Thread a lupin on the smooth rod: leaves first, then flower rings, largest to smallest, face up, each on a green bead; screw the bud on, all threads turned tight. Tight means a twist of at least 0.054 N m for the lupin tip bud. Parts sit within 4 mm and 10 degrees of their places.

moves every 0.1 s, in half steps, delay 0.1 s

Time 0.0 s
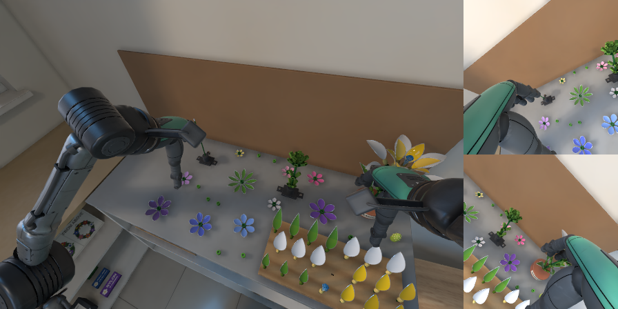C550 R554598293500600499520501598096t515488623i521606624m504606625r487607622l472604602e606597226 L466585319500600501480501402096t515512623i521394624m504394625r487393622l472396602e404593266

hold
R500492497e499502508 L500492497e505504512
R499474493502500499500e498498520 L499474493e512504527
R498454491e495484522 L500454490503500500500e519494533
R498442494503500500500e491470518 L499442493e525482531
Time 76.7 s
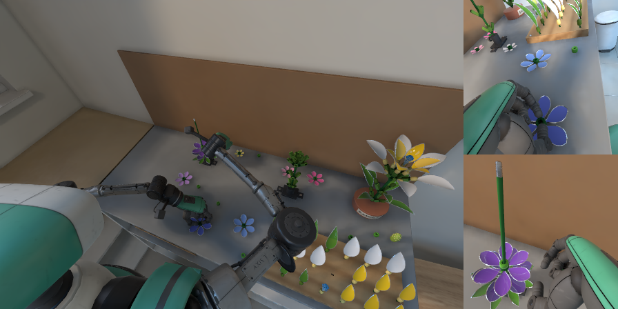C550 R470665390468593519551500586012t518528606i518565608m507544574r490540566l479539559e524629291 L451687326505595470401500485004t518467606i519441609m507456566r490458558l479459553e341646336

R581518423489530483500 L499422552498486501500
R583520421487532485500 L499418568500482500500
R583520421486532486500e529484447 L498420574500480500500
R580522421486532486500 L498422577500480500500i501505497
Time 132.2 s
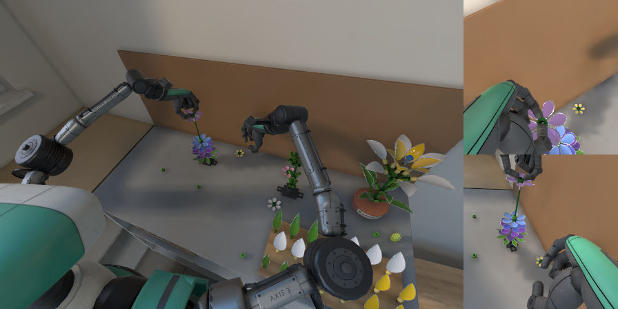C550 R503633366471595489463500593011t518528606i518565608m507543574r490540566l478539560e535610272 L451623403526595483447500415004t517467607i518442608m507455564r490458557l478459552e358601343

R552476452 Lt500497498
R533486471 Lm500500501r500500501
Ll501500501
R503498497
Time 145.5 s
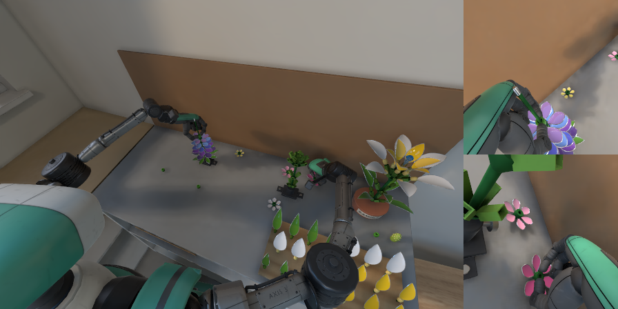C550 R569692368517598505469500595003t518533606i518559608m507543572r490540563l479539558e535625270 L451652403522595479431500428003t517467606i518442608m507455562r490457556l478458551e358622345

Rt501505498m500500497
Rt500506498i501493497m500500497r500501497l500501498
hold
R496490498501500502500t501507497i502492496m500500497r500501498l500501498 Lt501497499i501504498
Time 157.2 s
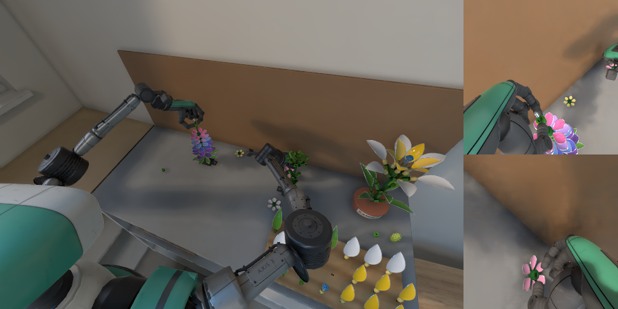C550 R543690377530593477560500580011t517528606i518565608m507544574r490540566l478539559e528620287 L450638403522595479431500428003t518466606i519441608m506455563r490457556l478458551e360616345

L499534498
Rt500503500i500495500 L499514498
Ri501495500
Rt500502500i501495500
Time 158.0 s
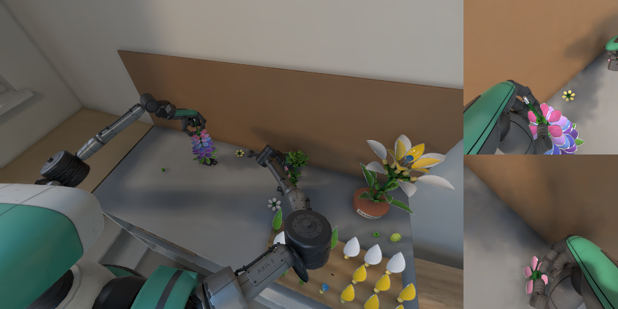C550 R544691377530593477560500580004t517532606i518558607m507544573r490540566l479539559e528620287 L450646403522595479431500428003t518466606i519441608m506455563r490457556l478458551e358620345

Rt501507497i501493497m500500497r500500497l501500497
Rm500500497r500500497
Rm500500497r500500497l500500498
Rt501506497i501494497m500500497r500500497l500500498
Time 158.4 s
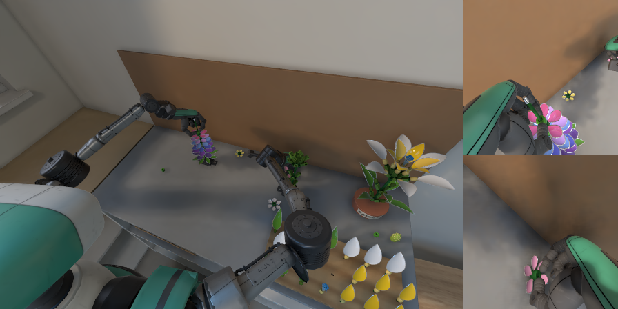C550 R544691377530593478560500580003t518533606i518558608m507544569r490540562l479539555e528620287 L450646403522595479431500428003t518466606i519441608m506455563r490457556l478458551e358620345

R496488501m500500497l500500498 Lt500497499i500504498
R490468503m500500497r500501497l500501498e500482500 Lt501500500i500501500
R471444508500496500500m500500497l500501498 Lt500501500i500499500
R443428513500492500500t500503498i501496499m500501498 Lt500502500i500498500
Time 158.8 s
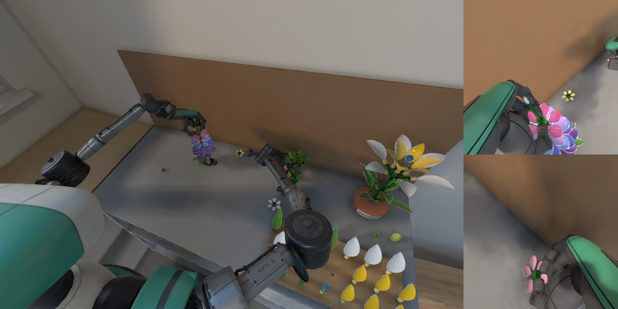C550 R543689377530593478560500580003t518533606i518558608m507544565r490540559l479540553e528619287 L450646403522595479431500428003t519466606i519441608m506455563r490457556l478458551e358620345

R422422518500488500500r499502499l500501499 L494494505t499503500i500498500
R413422523500488500500i501496498m500500501l500501500 L486482514t500503500i500497500
R409426525499486498500t500504498i501495497m500500501e479470531 L467476519500498500500t499503500i499495500m500501504r500502503l501502502
R407430525499486498500t500503499i500496498e474466534 L446482519500496500500m500502507r500501503l500501502
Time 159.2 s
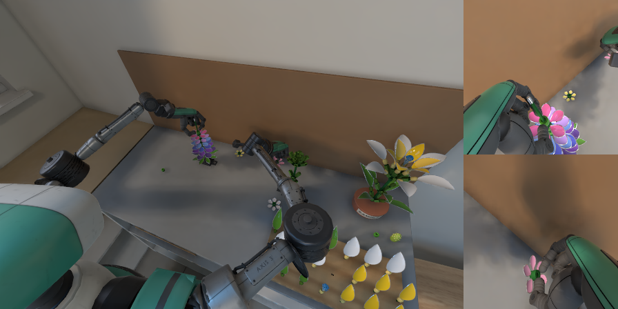C550 R527672381532593480553500585003t518534606i519558608m507545564r490542557l478541552e526612291 L449644405522595479431500428008t518470606i519438608m506455563r490457556l478458551e358618345

R407428525500486500500r500500501 L425502510500492500500m500501509r500502506l500501504
R405428523498486501500 L413526491500488500500l500501503
R408428524500486500500t500503498m500500501l500500501 L410550476500486500500m500499504l501503504
R408428524500488500500 L417564465500486500500r500500502l501502503
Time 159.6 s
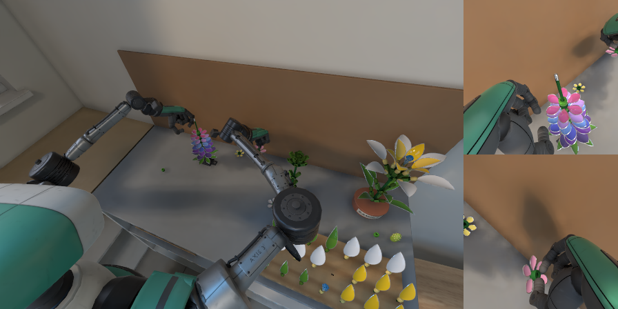C550 R511659386533593483545500589003t518533607i518558608m507545564r490542558l478541552e521608296 L436645406523595480435500424011t518471606i518434608m506457572r490459561l478460555e347621344

R408426524500488500500 L424574461498486501500m500500502r500500502l501501503e404532465
R408426524498486501500 L429578457498486501500m500500501r500500502e414528462
R411428524500486500500 L429582457498486501500r500500502e418526456
R411428524500486500500e444464533 L429582457500488500500l500499501e424524451
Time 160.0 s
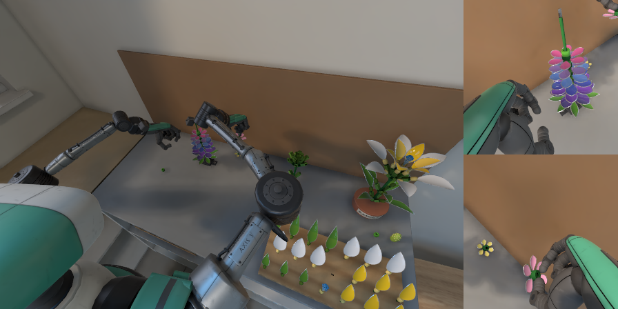C550 R492645391535593486537500593003t518534606i518558608m507545565r490542558l478541553e513602303 L420659399525595483443500418011t518471606i518434608m506457574r490459564l479462558e327628337

R408428524500486500500e440466531 L430580459497488500500r500501501
R407428525501486502500e431464533 L433578459497486500500
R405438523500486500500 L440570464500488500500
R404444525500488500500 L454552473500490500500
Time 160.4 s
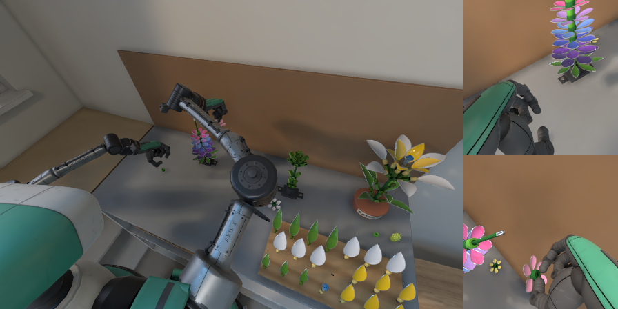C550 R473630397536593489528501596003t518534606i518558609m507545565r490542558l478541553e500595310 L406676390527595485451500413011t518471606i518434608m506457574r490460566l479461559e312632327

R411464521500488500500 L472532482
R430488519503490500500 L489514493
R458504511i501496497
R484506506
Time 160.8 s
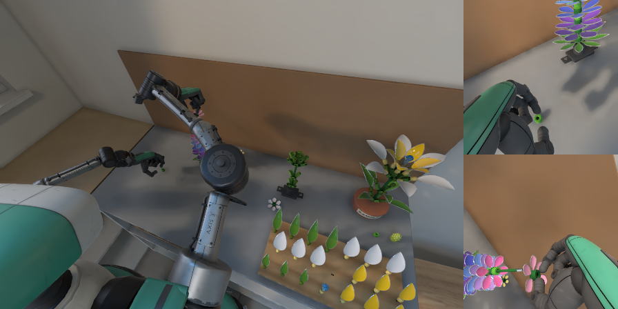C550 R455623402537593493519500598003t518534606i518558608m507545565r490542558l478541553e485593316 L399683386528595486455500411011t518471606i518434608m506457574r490460566l479461559e306633322

R497502500500500500500 L500498500
hold
hold
R503506500 L502512512
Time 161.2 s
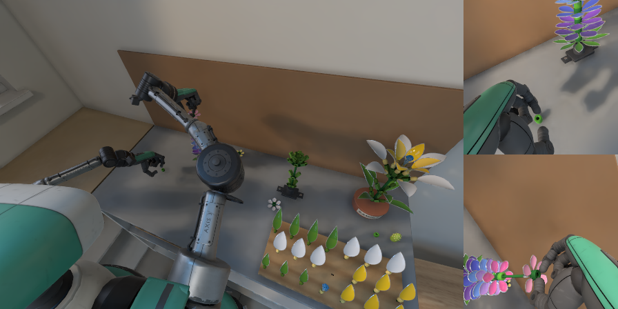C550 R454623402537593493519500598003t518534606i518558608m507545565r490542558l478541553e485593316 L399683386527595486455500411011t518471606i518434608m506457574r490460566l479461559e306633322

R503514500 L502524524
R503520500 L504532530
R502520499 L502532527
R502518499499500506500 L503528516
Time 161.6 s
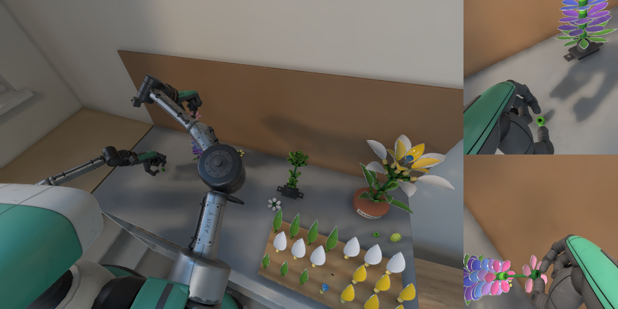C550 R454626402537593493519500598003t518534606i518558608m507545565r490542558l478541553e486594316 L400688391527595485454500411011t518471606i518434608m506457574r490460566l479461559e310636324

R502516499503500513500e519504498 L499520506t500498501i500503500
R502512499505500522500 L500510500t500495501i500505500
R502510499506500529500 Lt500496500i500505500
R500506500505500535500 Lt500497500i501505500
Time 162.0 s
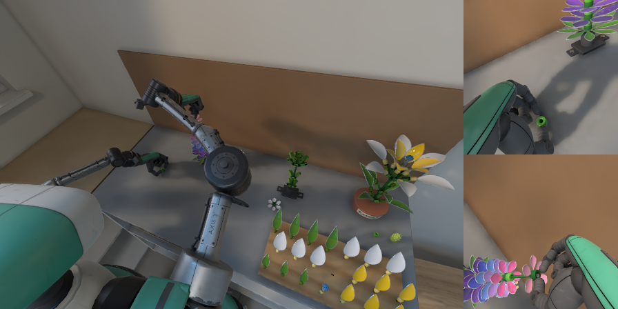C550 R454630402527596495519500598003t518534606i518558608m507545565r490542558l478541553e491596315 L400692392527595486455500411006t518468607i518438608m506457574r490460566l479461559e310637324

R500508500506500536500 Li501506500
R500506500508500535500 Li500503500
R500508500507500533500 L500500500t500500498i500502498
R500508500505500535500 Lt501496496i501504496m500500497r500500498l500500498
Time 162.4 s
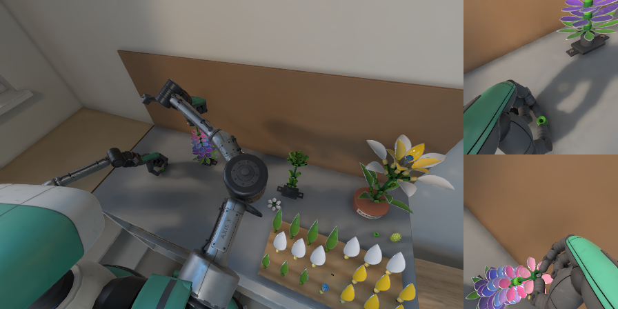C550 R453631402506600499519500598003t517533606i518558608m507545565r490542558l478541553e498600313 L400692392527595486455500411004t518468607i519442609m506457574r490460566l479461559e310637324

R500510500505500535500 Lt501493496i501506496r500500497l501500497
R500512500507498533500e539524478 Lm500500497r500500497
R500516500505500532500e535526479 Lt500493498i501508497m500500497r500500497l501499497
R498532501505500522500e524528488 Lm500500497r500500497
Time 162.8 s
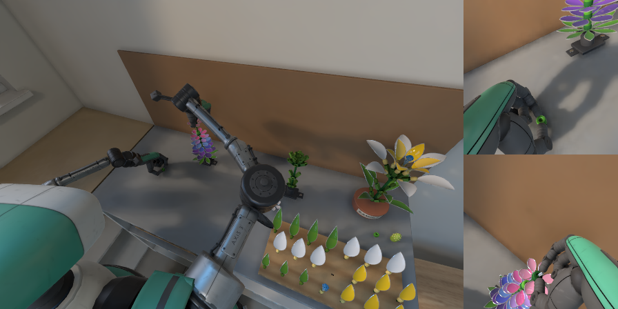C550 R453633402482598503519500598003t517533607i518558608m507545565r490542558l478541553e506606309 L400692392527595486455500411002t518466605i518442607m506456571r490460563l479461557e310637324

R498552501t501504498i501495498m500500499r500500499l501500499 Lm500500497r500500497l500500498
R497548500t501503498 Lt500493497m500500497r500500497l500500498
R500530500t501504498r500501499
Rt501505497i501494497m500500499r500501499 Lm500500497r500499498l500499498
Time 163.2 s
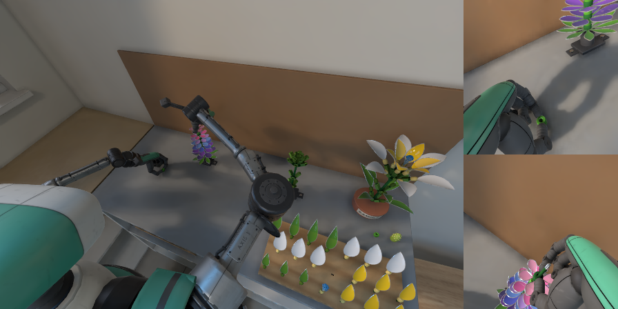C550 R452641402473596505519500598004t517533607i519558608m507545564r490542557l478541552e510611307 L400692392527595486455500411002t518466606i518442608m506456567r490460560l479460554e310637324

R498504501t501504498i501495497
Rt501503499i501496498
Rt501504498 Lm500499498r500499499l500499499
Ri501495497
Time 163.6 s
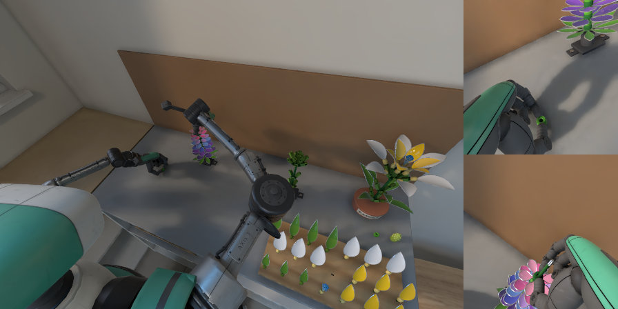C550 R452643402473596506519500598004t517533607i519558608m507545564r490543557l479541552e510612307 L400692392527595486455500411002t518466606i518442608m506456564r490459558l479459552e310637324

Rt501505497i501494497
Rt501506497 Lr499499499
Rt501507496i501493496m500500499
Rt501508496i501492496l500500499
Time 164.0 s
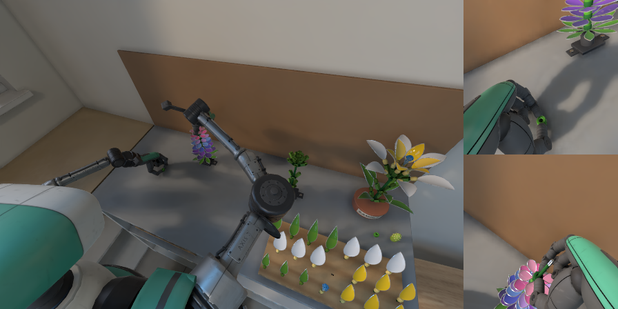C550 R452643402473596505519500598004t517533607i519558608m507545564r490543557l479541552e510612307 L400692392527595486455500411003t518466606i518442608m506455563r490459557l478458551e310637324

L498500501
hold
Rr500500499
L500500500
Rt501504498i501496498 L503490500
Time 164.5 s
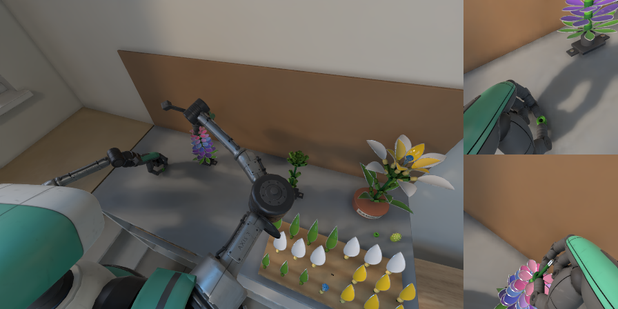C550 R452643402473596505519500598004t517533607i519558608m507545563r490543556l478541551e510612307 L400692392527595486455500411003t518466606i518442608m506455563r490458556l478458551e310637324

Rt501500500i500499500r500500501 L507468502
Rt500499500i500501500 L519442505
Rt500498500i500502500 L536422509e519476523
R506494498t500497501i500503500 L551412512500502500500
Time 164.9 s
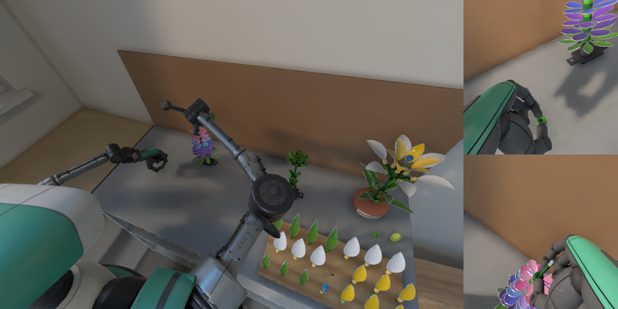C550 R452643403473596505519500598005t518532607i519559608m507545563r490543557l478541551e510612307 L403682393528595486455500411003t518466606i518442608m506455563r490458556l478458551e312635326

R519482495t500495500i499507500m500499503r500499502l500499501 L560406513500504500500
R541476490t500497500m500499506l500499503 L563408513500504500500
R565482485t500499499r500498506l501498506 L564408515500504500500
R587494480500500503500m499500506l500500504 L565412514
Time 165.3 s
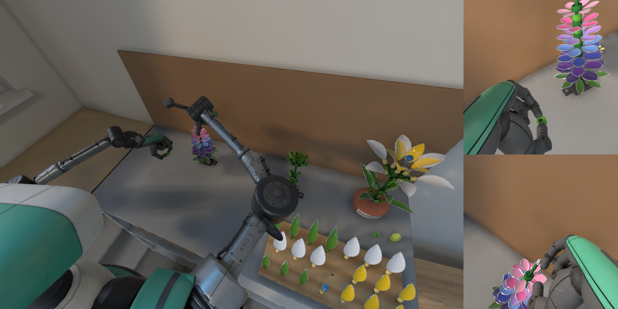C550 R459639401473596506519500598012t518528607i518565608m507544568r490541560l478540554e514611304 L416664396527595485453500412003t518466606i518442608m506455563r490458556l478458551e322630334

R599506476m499500506r500500504l500500502e553508448 L565412514501504502500e560462536
R603514475500500503500r500500502l500500502e551510443 L565410514
R602516473500500503500r500500502e547512444 L564410515500504500500
R589514476r500500502e536514452 L565412514
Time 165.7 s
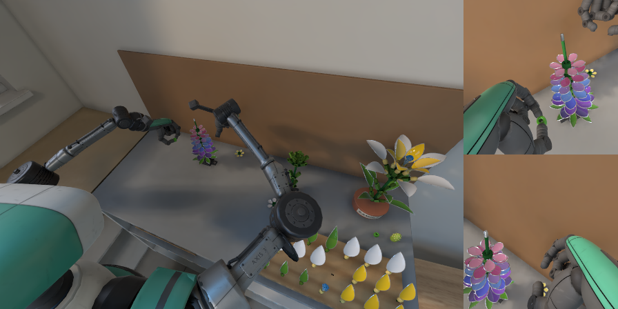C550 R477641397471596506519500598012t518528606i518566608m506543573r490541564l478540557e522613296 L427648399526595485451500413003t518466606i518442608m506455563r490458556l478458551e331624340

R567512481500500503500r500500502l500500502e526510463 L565414514502504499500
R540506488 L568414514
R518504493m500500501l501500501 L567424512
L563440510500502500500
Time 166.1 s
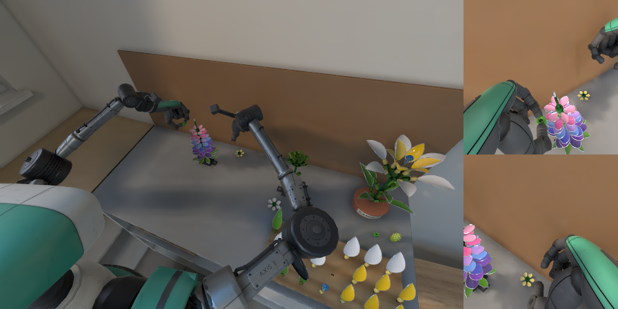C550 R489643393469595506519500598012t518528606i518566608m506543574r490541566l478540559e528615288 L441631402527595484449500414003t518466606i518442608m506455563r490458556l478458551e347615344

L552466507
L535488505502502499500
hold
L503498500
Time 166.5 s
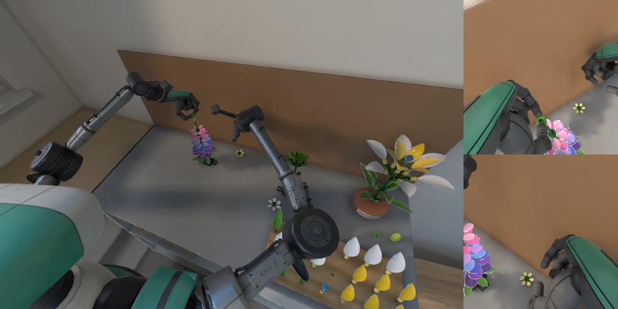C550 R489644393469595506519500598012t518528606i518566608m506543574r490541566l479540559e528615287 L450625403527595484447500415003t518466606i518442608m506455563r490458556l478458551e360609345

hold
hold
L500506500
L500514500
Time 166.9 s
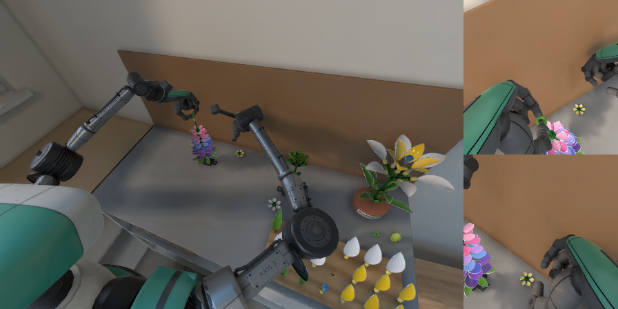C550 R489644393470595506519500598012t518528606i518566608m506543574r490541566l479540559e528615287 L450625403527595484448501415003t518466606i518442608m506455563r490458556l478458551e360610345

L497520500
L497522500
L500530500
L500538500
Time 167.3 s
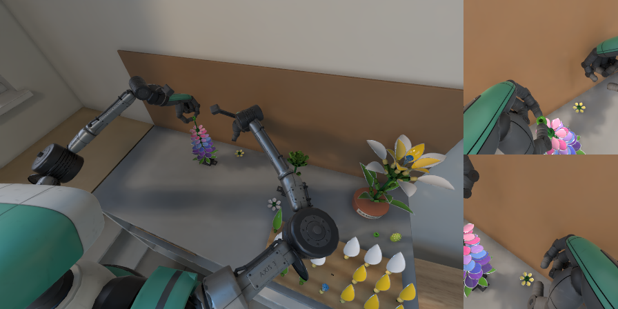C550 R489644393470595506519500598012t518528606i518566608m506543574r490541566l479540559e528615287 L450629403527595484447501415003t518466606i518442608m506455563r490458556l478458551e359612345

L500548500498500501500e490518500
L500550500
L500540500
L499526498
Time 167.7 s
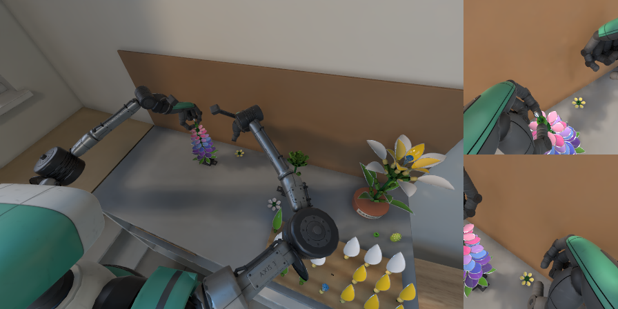C550 R489644393470595506519500598012t518528606i518566608m506543574r490541566l479540559e528615287 L450638403526595483447500415003t518466606i518442608m506455563r490458556l478458551e357615345

L500512500
hold
hold
hold
R513480494t499494500i499505499 Lt501497499i501504498
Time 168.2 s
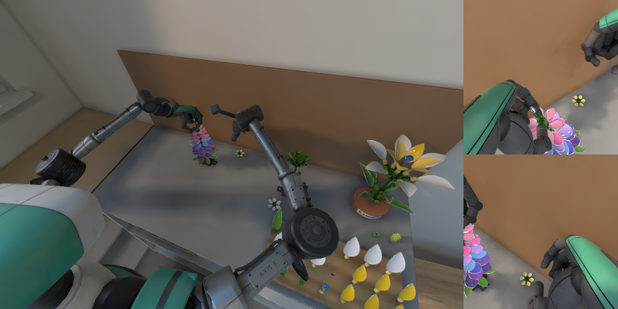C550 R489643393470595506519500598012t518528606i518566608m506543574r490541566l479540559e528615287 L450641403526595484447500415003t518466606i518442608m506455563r490458556l478458551e357617345

R528458487 Lt500499500i500501500
R545430479 Lt500501500i500499500
R554418474t500499500 L497496500t500502500i500498500
R560410472 L488486507t500503500i500498499
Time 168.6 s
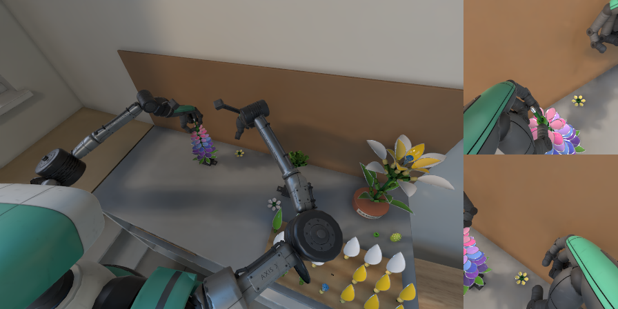C550 R494636391470595506519500598020t517523606i517571607m506543574r490541566l479540559e529613285 L450641403526595484447500415004t518467607i518441609m506455563r490458556l478458551e357617345

R560414472 L473474514t500503501i500497500
R548428476e502472490 L444470523t499504500i499494500m500501504r500501504l500501501
R533448483 L418472529t499502500i499495500m500502507l501502505
R516474492 L396476531t500501499m500501508r501502504l500501504
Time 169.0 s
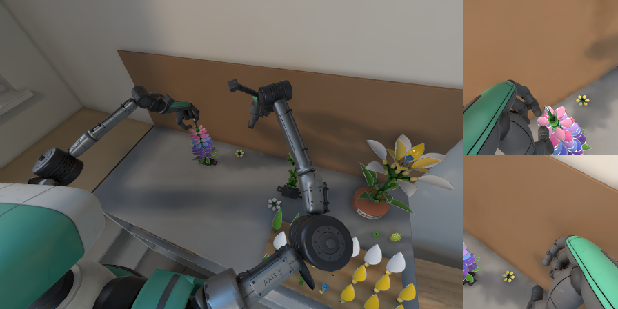C550 R506619385469595506519500598020t517523606i517571607m506543574r490541566l479540559e530608282 L445637406526595484447500415010t518471607i518437608m506456564r490459557l478459551e354616345

R505492496 L389480529m500500506r500501505l500501502
R500498500 L387482526m500499504r500500504l500500502e432500486
L387482523r500499503e435498484
L386482521m500500502r500500502e439496483
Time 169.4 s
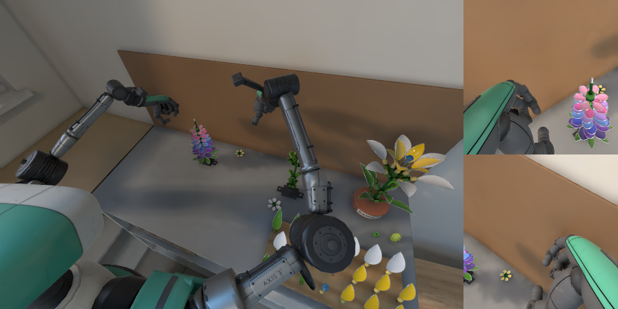C550 R508616384469595506519500598020t517523606i517571607m506543574r490541566l479540559e530607282 L423633412526595484448500415012t518472606i517434608m506457572r490460563l478460556e341616343

L386482521500500500500r500500502l500500502e448496483
L387484523e456498484
L393484524e463496484
L412488518l501500501e473494489
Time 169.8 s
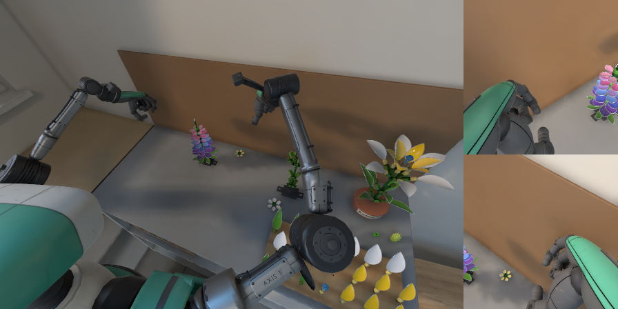C550 R508616384469595506519500598020t517523606i517571607m506543574r490541566l479540559e530607282 L400629416526595484448500415012t518472606i517434608m506457574r490460566l478460558e330615340

L438490512e482496491
L468494505e492496496
Ll500501501
hold
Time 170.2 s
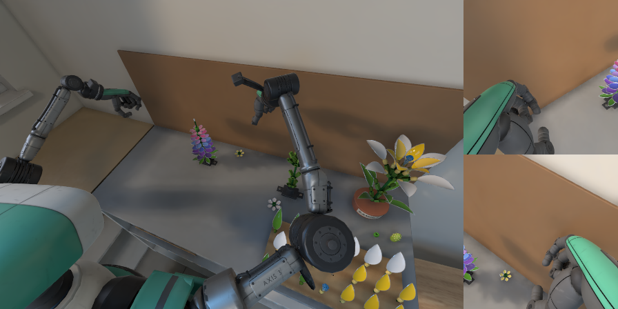C550 R508616384469595506519500598020t517523606i517571607m506543574r490541566l479540559e530607282 L386627419526595484448500415012t518472606i517434608m506457574r490460566l479460559e326614338

hold
hold
L500500500
B500499499
B500492489
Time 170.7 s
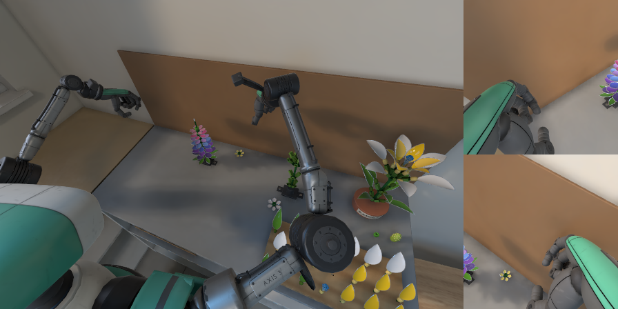C550 R508616384469595506519500598020t517523606i517571607m506543574r490541566l479540559e530607282 L386627419526595484448500415012t518472606i517434608m506457574r490460566l479461560e326614338

B501478472
B501463454
R517504496501500502500 B501454444
B500453442
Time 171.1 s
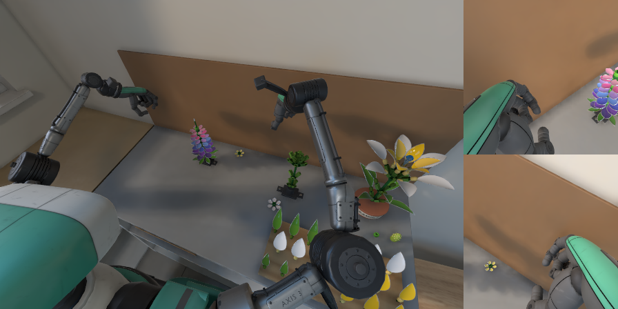C550 R535616371471595509530500595020t517523606i517571607m506543574r490541566l479540559e546607266 L417628419524595481439500421012t518472606i517434608m506457574r490460566l479461560e349614344

B501460450
B500474466
L484500503500500497500
hold
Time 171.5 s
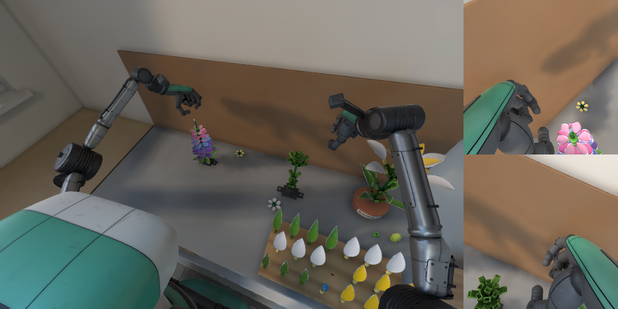C550 R561616353471595513540500592020t517523606i517571607m506543574r490541566l479540559e559607250 L449627413521595479431499428012t518472606i517434608m506457574r490460566l479461560e371614347

hold
hold
hold
hold
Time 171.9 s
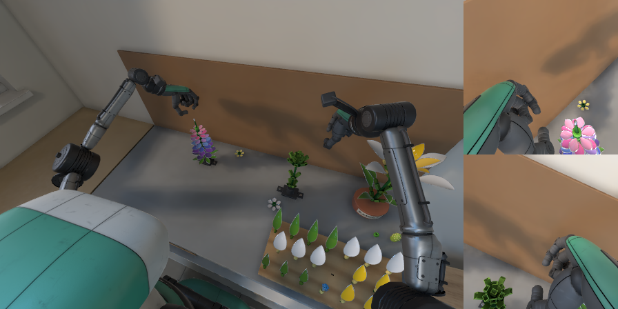C550 R557616355472595512539500592020t517523606i517571607m506543574r490541566l479540559e559607249 L446628414523595478431500428012t518472606i517434608m506457574r490460566l479461560e370615347

hold
hold
hold
L500498500
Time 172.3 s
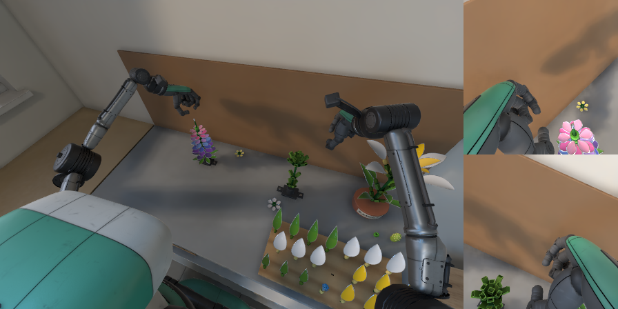C550 R558616354472595512539500592020t517523606i517571607m506543574r490541566l479540559e559607249 L447628414522595479431500428012t518472606i517434608m506457574r490460566l479461560e371615347

L502498499
Rt500499502i499502504
Rt501493511i498510513
Rt502480517i498523517
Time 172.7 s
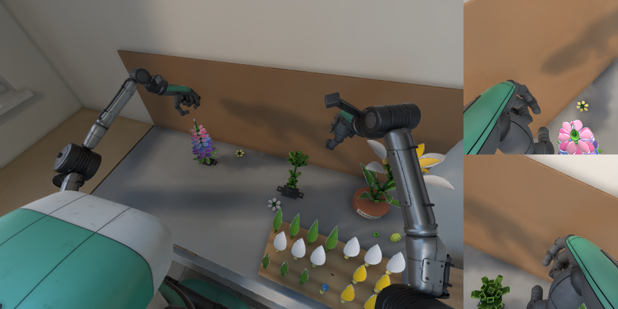C550 R558616354472595512539500592021t517522608i516573610m506543574r490541566l479540559e559607249 L447627414522595479431500428012t518472606i517434608m506457574r490460566l479461560e371614347

Rt499471514i499529511
Rt499475505i501518503
Rt498486500i501510499
Rt498494498
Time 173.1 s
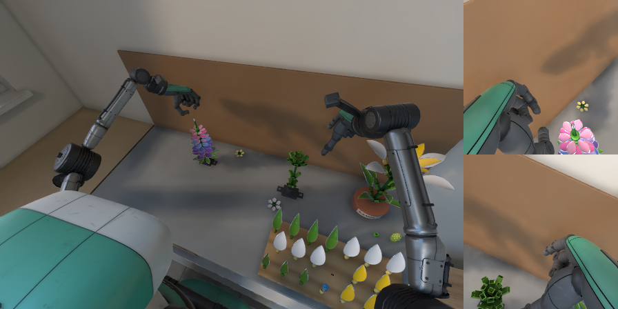C550 R558616354472595512539500592066t517492624i515602625m506543574r490541566l479540559e559607249 L447627414522595479431500428012t518472606i517434608m506457574r490460566l479461560e371614347

hold
hold
R499512483500506500500t500504501i500499500
R496528464499514498500t500510502i500494502
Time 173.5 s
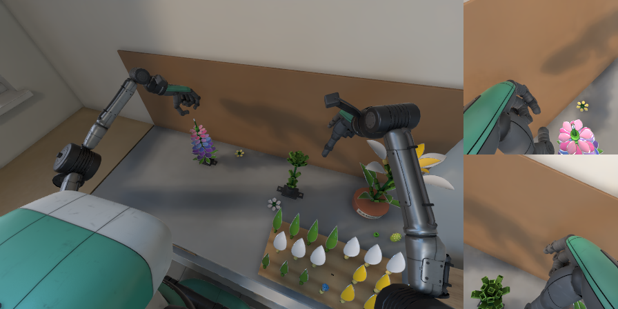C550 R558616354472595512540500592072t515488623i515605624m506543574r490541566l479540559e559607249 L447627414522595479431500428012t518472606i517434608m506457574r490460566l479461560e371614347

R494546443499522498500t500514502i500489502
R494556430499526498500i500485501
R501562422499528498500t500507500i500489500
R506562420499530498500i500491499
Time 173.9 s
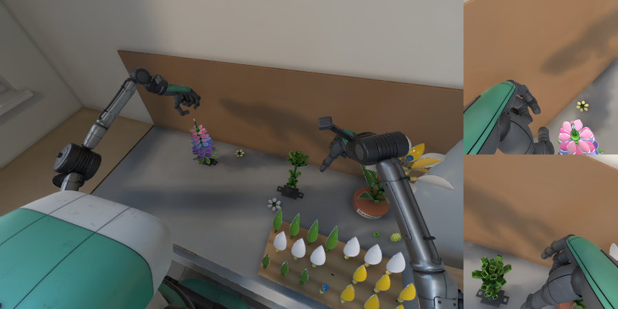C550 R558626342475596516554500584049t515503627i515591626m506543575r490541566l479540559e561610237 L447627414522595478431500428012t518472606i517434608m506457574r490460566l479461560e371614347

R518560421498528501500t500502498i500489500
R527558423498528501500t500507499i500488500
R540556426498526501500t500511500i500488500
R548554427500524500500t500511500i500495500
